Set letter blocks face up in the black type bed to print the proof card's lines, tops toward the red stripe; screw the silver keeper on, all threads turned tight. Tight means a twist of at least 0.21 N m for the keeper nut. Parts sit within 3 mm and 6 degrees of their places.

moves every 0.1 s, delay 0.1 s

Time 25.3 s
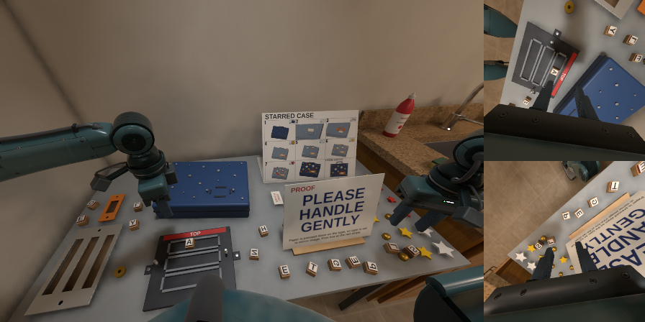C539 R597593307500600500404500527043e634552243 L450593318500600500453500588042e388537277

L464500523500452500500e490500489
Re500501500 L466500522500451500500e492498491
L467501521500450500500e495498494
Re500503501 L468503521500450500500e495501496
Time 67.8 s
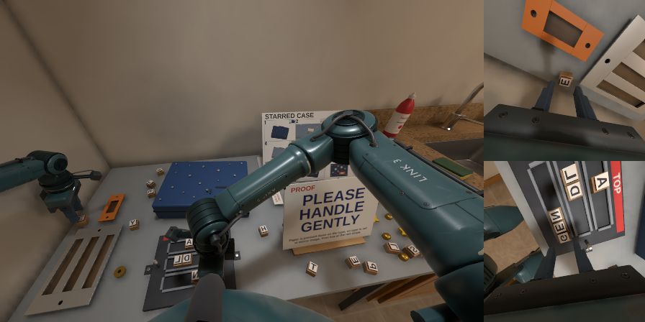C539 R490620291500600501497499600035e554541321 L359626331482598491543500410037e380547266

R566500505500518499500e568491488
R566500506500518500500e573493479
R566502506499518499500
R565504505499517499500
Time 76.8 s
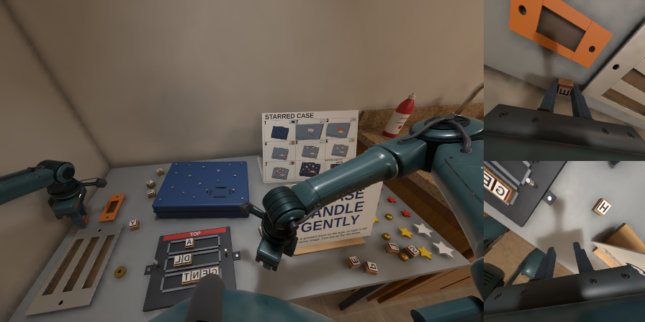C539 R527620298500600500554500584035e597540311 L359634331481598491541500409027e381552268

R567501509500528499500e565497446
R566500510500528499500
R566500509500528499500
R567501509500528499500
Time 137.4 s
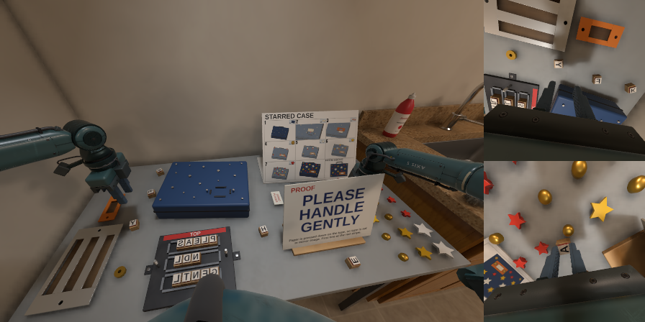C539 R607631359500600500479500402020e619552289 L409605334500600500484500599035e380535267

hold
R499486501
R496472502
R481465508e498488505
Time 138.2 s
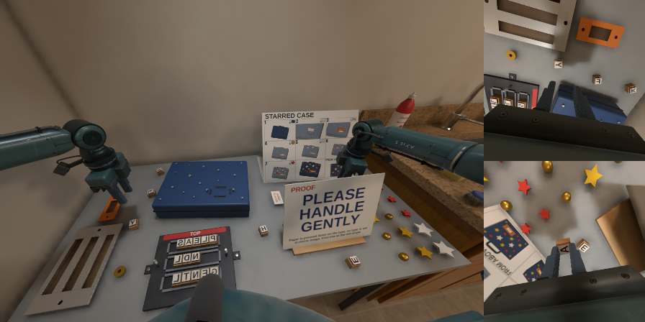C539 R586615367500600500480500402020e612547298 L409605334500600500484500599035e380535267

R438497517501497500500
R437495509500496500500
R437494501500496500500
R438492490500496501500
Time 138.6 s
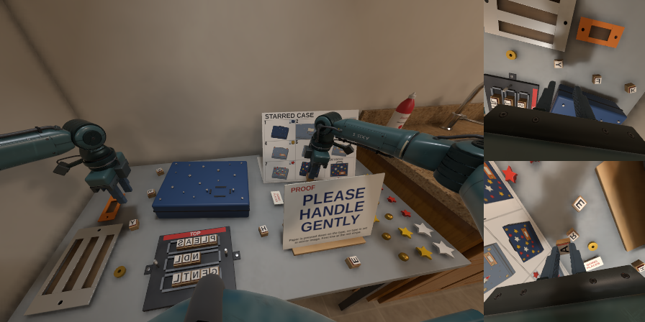C539 R562613371501600500485500401020e602548307 L409605334500600500484500599035e380535267

R440491479500495501500
R443489471500495501500
R446488466500495500500
R449487463500494500500e486493508
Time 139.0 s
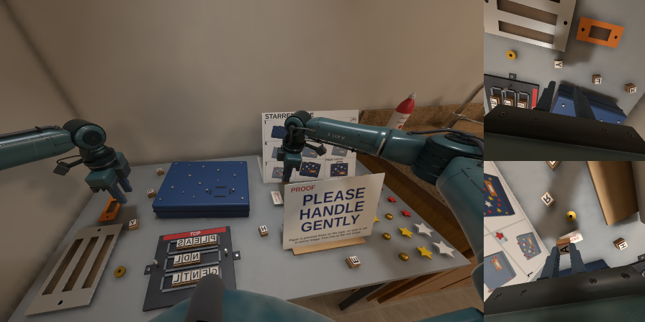C539 R537609361500600501492501400020e594548312 L409605334500600500484500599035e380535267

R450487462500494500500e483492509
R452487460499495500500
R453487458499495500500
R453486457499495501500
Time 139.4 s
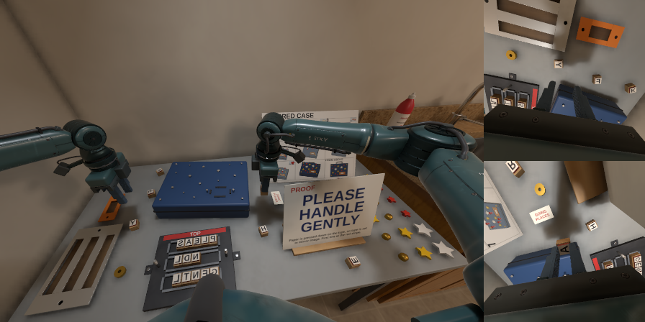C539 R516604343501600501500501400020e587545315 L409605334500600500484500599035e380535267

R454487456499495501500
R454489456500495500500
R454491456500495500500
R454498456500495500500
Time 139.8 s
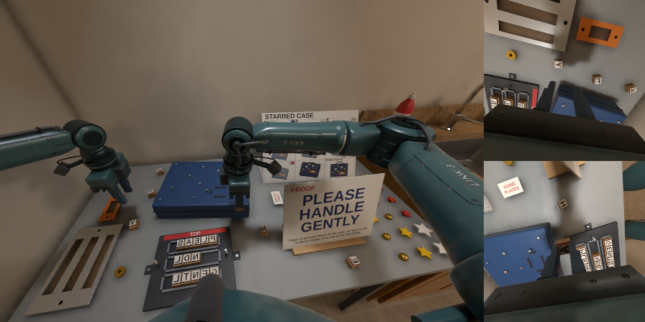C539 R496598324500600501508501400020e573544320 L409605334500600500484500599035e380535267

R455507456499495500500
R461523461499496501500
R469535469500497501500
R481540480
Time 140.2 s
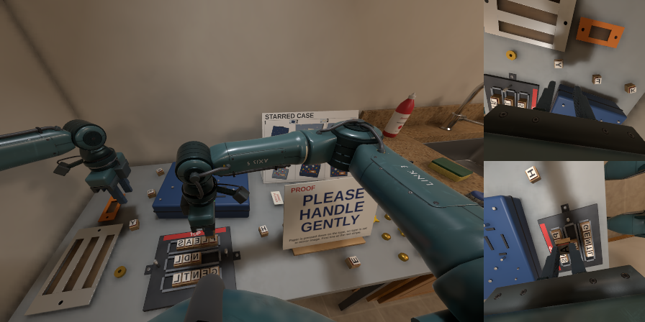C539 R479605306500600500515500401020e554546321 L409605334500600500484500599035e380535267

R491538491500498500500
R497529497
R499519499
R500509500
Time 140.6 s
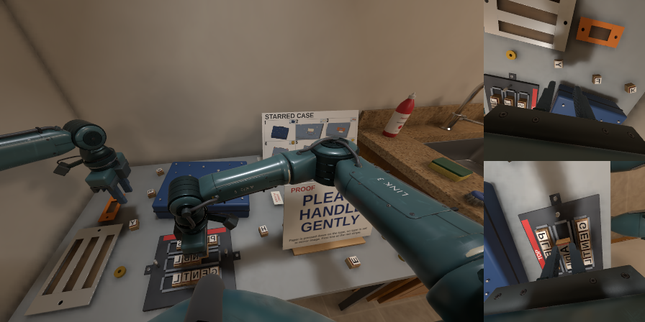C539 R474619302500600500517500401020e547555319 L409605334500600500484500599035e380535267

R500503500
hold
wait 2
R500505500
R501509500
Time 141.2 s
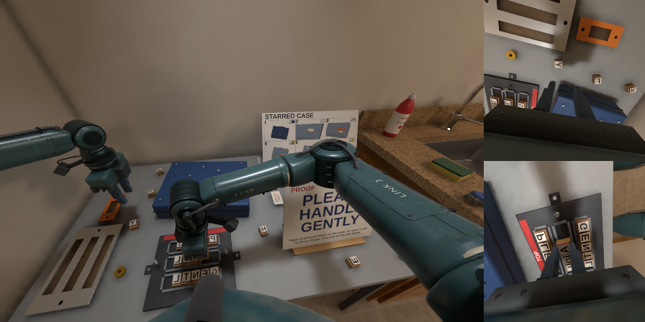C539 R474620302500600500517500401020e547556319 L409605334500600500484500599035e380535267

R501511500
R500512501
R499511500
R499509499
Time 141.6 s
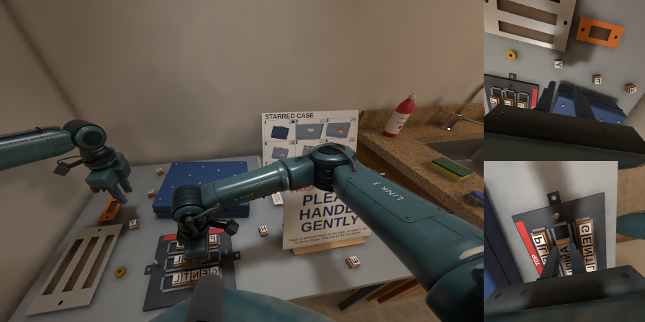C539 R474625302500600500517500401020e547558319 L409605334500600500484500599035e380535267

R499507500
R499505500
R499503500
R500502500
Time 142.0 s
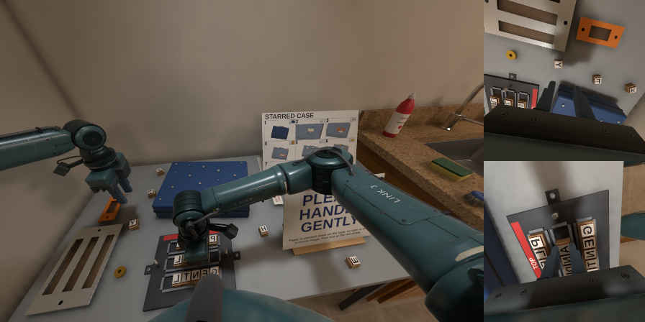C539 R474628302500600500517500401020e546560318 L409605334500600500484500599035e380535267

hold
hold
R500502501500500500510
hold
hold
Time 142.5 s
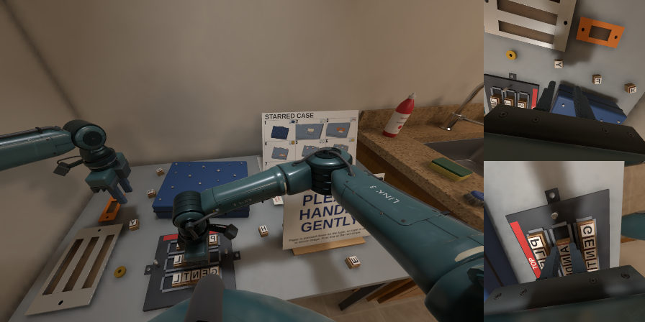C539 R474629302500600500517500401030e546560318 L409605334500600500484500599035e380535267

hold
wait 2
R508489498 L496507493500497500507
R518479496 L493515486500494500500
R536478494 L493528486500489500500
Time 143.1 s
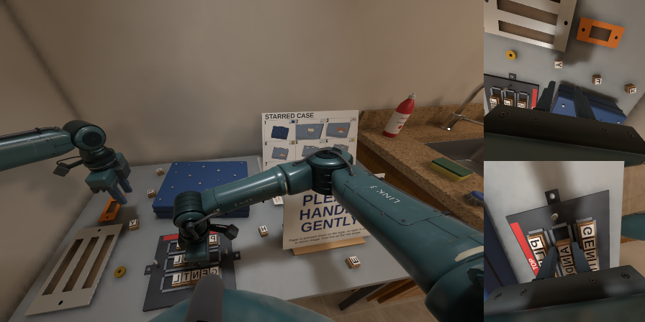C539 R475627301500600500517500401030e547559318 L409606333500600500482500598039e379535266

R553484491500500500512e549485503 L495538490500486500500
R563491492 L498538495500487500500
R566495493 L499531498500491500500
R567498496 L500523499500495500500
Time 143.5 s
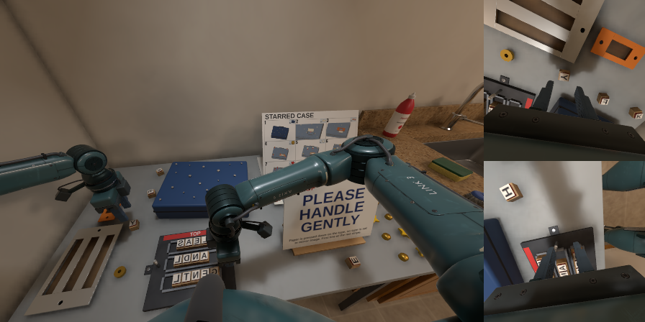C539 R499619298500600501517501401042e575553318 L407622329500600500463500593042e378542264

R567500498 L500515500
R567502500 L500507500
R567503501500501499500e567489457 Le501497500
R565504502500507500500e565488447
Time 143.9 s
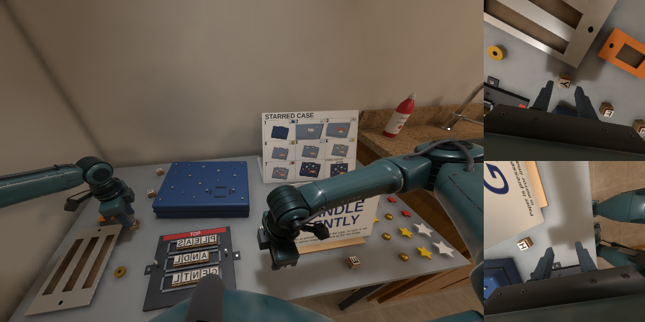C539 R525619298499600501517501401042e598550309 L407627328500600500461500592042e379544265

R562504502500515501500e558490439
R554504502500530503500
R545503502501544505500
R540503503502551506500
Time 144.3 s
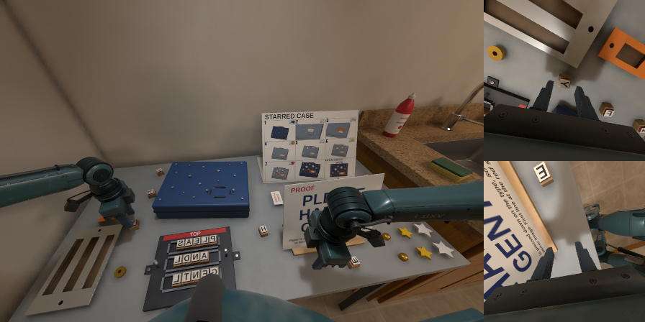C539 R551621299496600501492501400042e623546284 L407627328500600500461500592042e379543265

R537503503503552505500
R537503503504550504500
R537503503505548504500
R535503503505541503500e505493461
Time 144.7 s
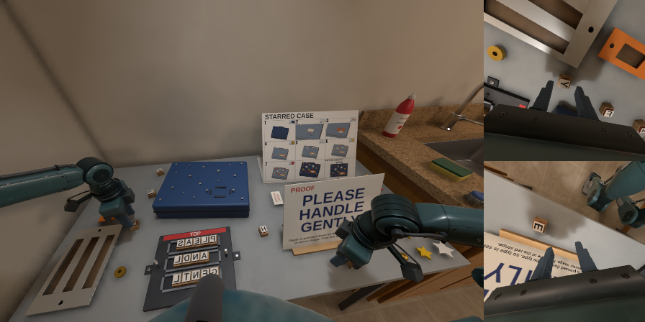C539 R567622301492599510425500434042e633543260 L407627328500600500461500592042e379543265

R531504503504531501500e503497470 Le501501500
R521507502503519500500
R511509501502509500500
R505507500500503500500
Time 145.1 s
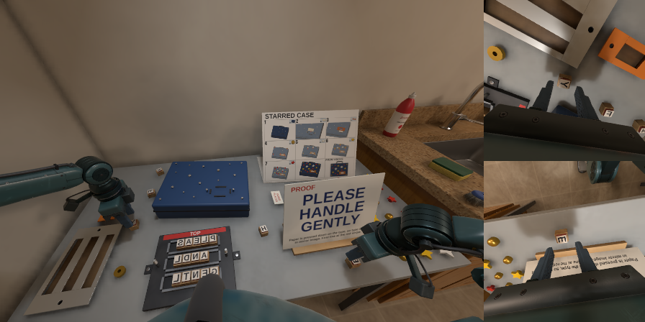C539 R580624302496598519403500477042e635540247 L407627328500600500461500592042e379543265

hold
hold
hold
hold
L500505500
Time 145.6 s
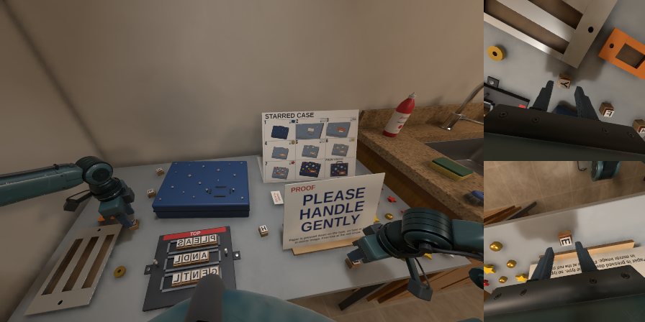C539 R581625302496598519402500480042e635540247 L407627328500600500461500592042e379543265

L499510500500501500500
L499514500
L500515500
L500512500
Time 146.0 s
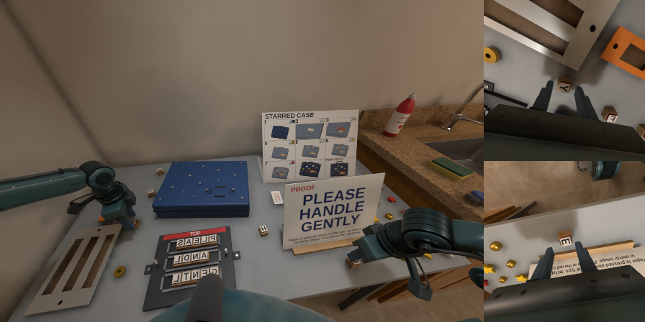C539 R581625302496598519402500480042e635540247 L406631328500600500461500592042e379545266

L500509500
L500505500
L500502500
hold
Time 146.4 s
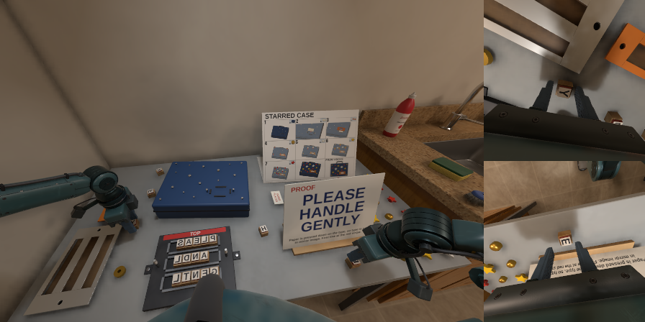C539 R581625302496598519402500480042e635540247 L406635328500600500462500592042e380547266

L500500500500500500460
L500500500500500500460
L500500500500500500460
hold
hold
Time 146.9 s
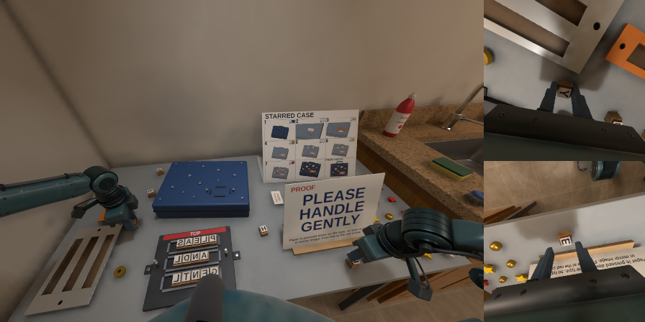C539 R581625302496598519402500480042e635540247 L406635328500600500462500592027e380547266

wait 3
L500486500
L503471497500501500500
L515464486500503500500e493481491
L528466473500504500500
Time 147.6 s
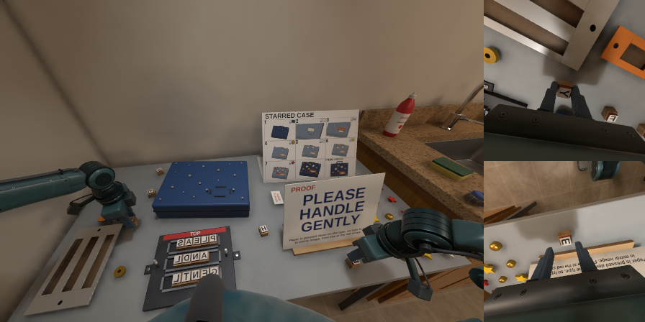C539 R581625302496598519402500480042e635540247 L407629328500600500462500593027e379544265

L538475463500506500500
L543487457499507500500
L546495456499507500500
R500500500 L547499455499507500500e503499506
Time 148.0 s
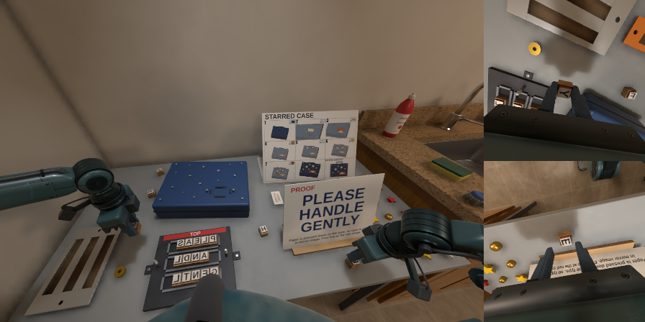C539 R581626302496598519402500480042e635540247 L422618314500600501470499595027e376539260

L546502455499507499500e506500511
L543504458499507499500e511503517
L537507464499505499500
L529510472500504500500
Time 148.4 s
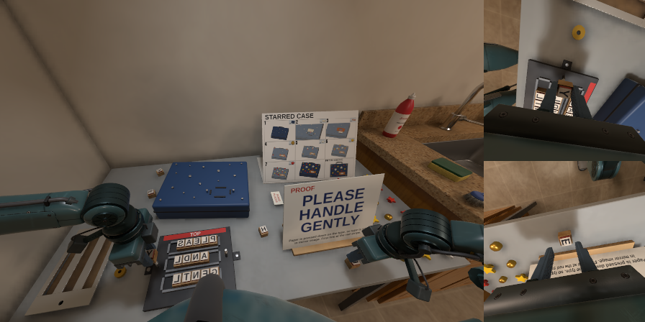C539 R581626302496598519402500480042e635540247 L445619293500600500481500598027e380541267

L517512484
L507513493
L502509498
hold
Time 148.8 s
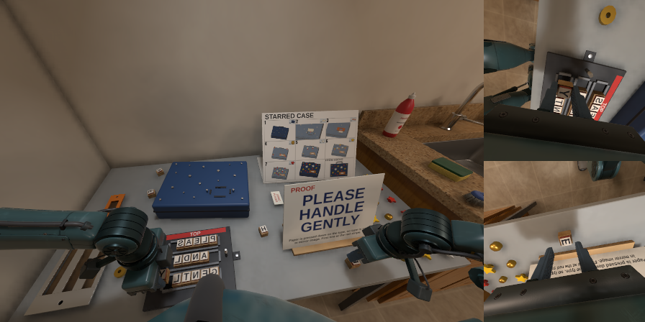C539 R581626302496598519402500480042e635540247 L451623287500600500484500599027e382544270

hold
hold
hold
L500504501
L501508501
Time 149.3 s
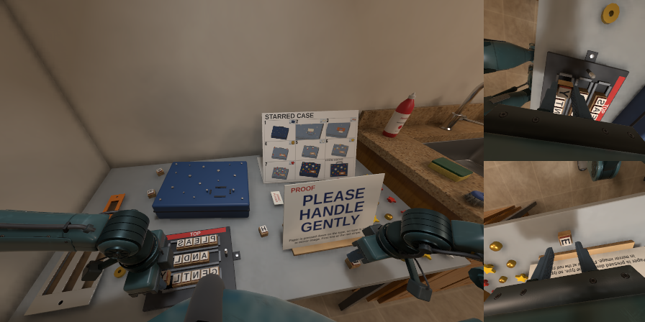C539 R581626302496598519402500480042e635540247 L451624287500600500483500599027e382544270

L501510500
L500511500
L500511500
L500510500
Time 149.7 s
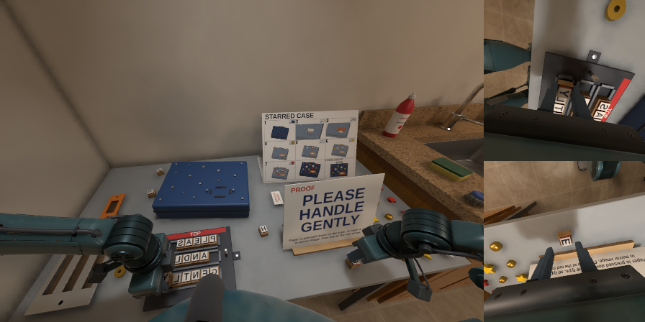C539 R581626302496598519402500480042e635540247 L452630287500600500484500599027e383547271

L500507500
L500505500
L500504500
hold
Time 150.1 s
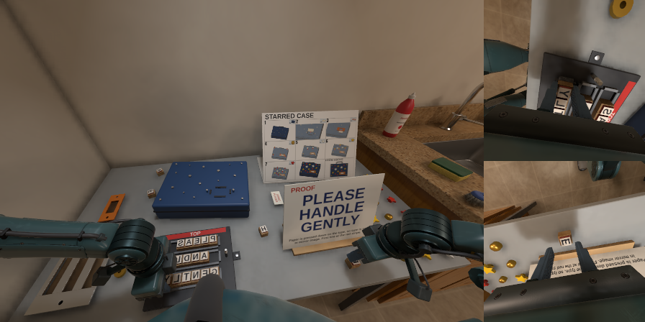C539 R581626302496598519402500480042e635540247 L452632287500600500484500599027e384549271

L500501500
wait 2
L500501500500500501510
L500501500500500501508
L500501500500500500500
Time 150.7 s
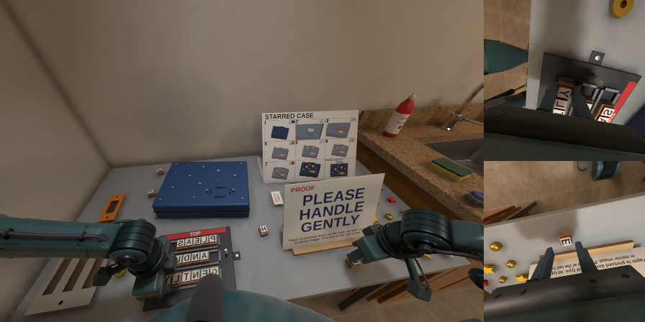C539 R581626302496598519402500480042e635540247 L452632287499600500484500599033e384549272

hold
hold
hold
R498505499 L499486501
R495510498501501501500 L496473504
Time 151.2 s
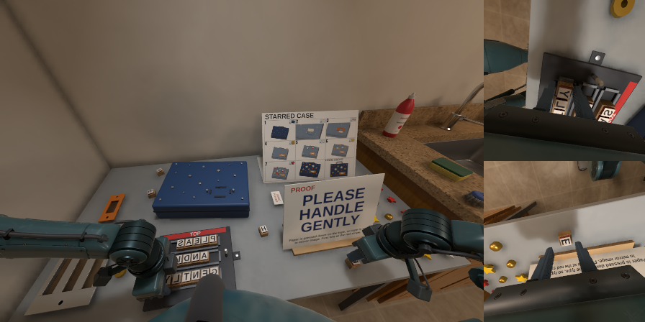C539 R581626302496598519402500480042e635540247 L452633287500600500484500599035e384549272

R496513499 L486468517e490477489
R499514499500500500500 L474471531e486476483
R500512500 L465478542e489484483
R500509500 L461487546e493491488
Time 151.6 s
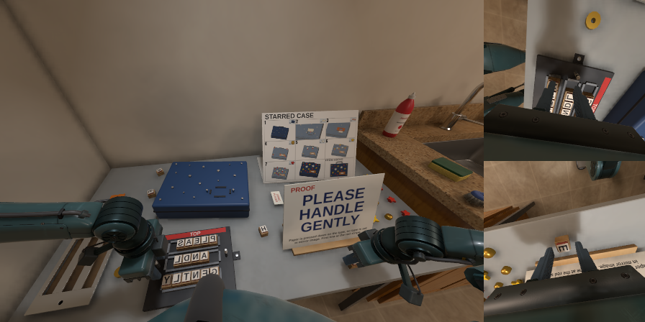C539 R579631302495598520402499480042e634541251 L445620294500600500484499599035e380541267

R500505500 L460493548e496496493
R501502500500500500460 L460496549e500498500
R501500500500500500460 L460499547e503500505
R500500500500500500464e500500501 L462500544e505500508
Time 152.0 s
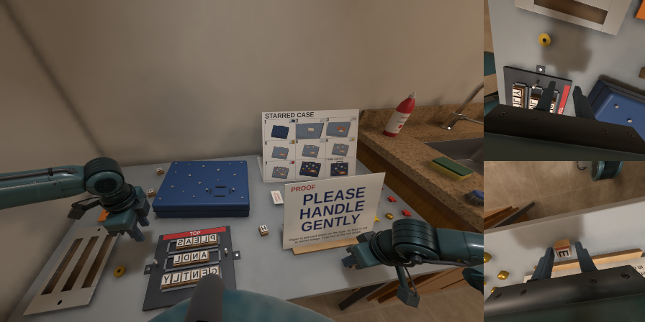C539 R580634302495598520402499480032e634541253 L425616317500600500483500599035e378538264

L468501538e506502509
L475500531501500500500
L482500522
L488500514
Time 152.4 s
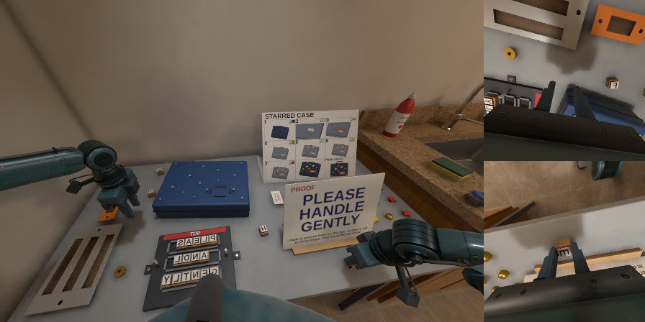C539 R580633302495598520402499480027e634542252 L412616332500600500483500599035e380539268

L494500507500500500500
hold
hold
hold
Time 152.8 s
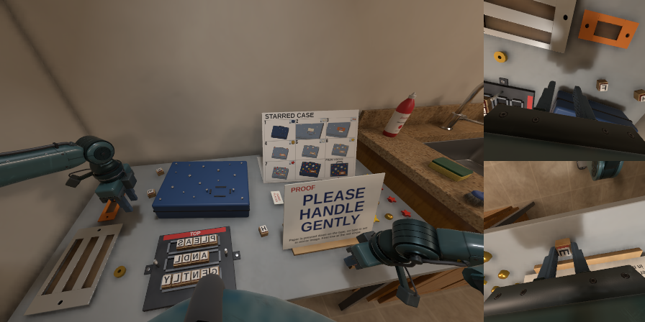C539 R580633302495598520402499480027e634542252 L409616335500600500484500599035e381539269

R500487500500499500500
R499472500500494500500
R496461501500478500500
R492457503499462500500
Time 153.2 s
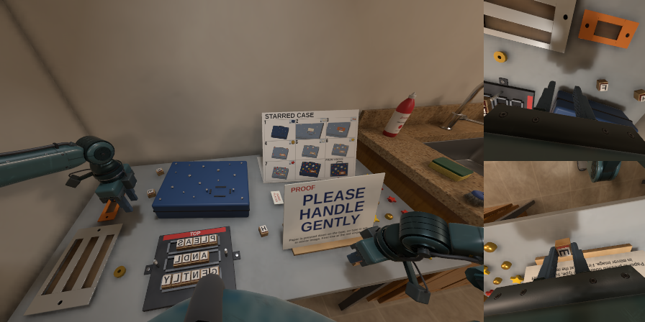C539 R579625302494598520404500472027e635540248 L409616335500600500483500599035e381539269

R486461506499453500500e501500495
R479469508500449500500e500505512
R472481511500448500500e499506532
R467491513500448500500
